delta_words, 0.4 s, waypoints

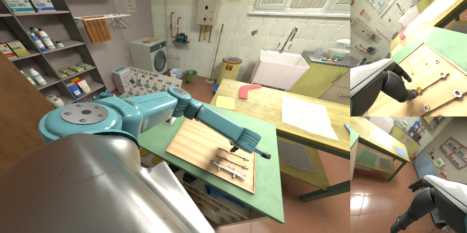R 536 315 -240, 0 100 0, 92 0 39, 96, tips 15 -12 123, 21 106 124, 4 106 125. L 295 534 319, 0 100 -1, -35 0 -94, 14, tips 15 -26 124, 15 -67 126, 6 -43 74. Base. Head 53 45. Camera 1458, 0 70 71, 100 0 0

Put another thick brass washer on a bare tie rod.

R right 0 L left 2 down 39 tipaway 0t500500500i500500500m500500500 B500500500
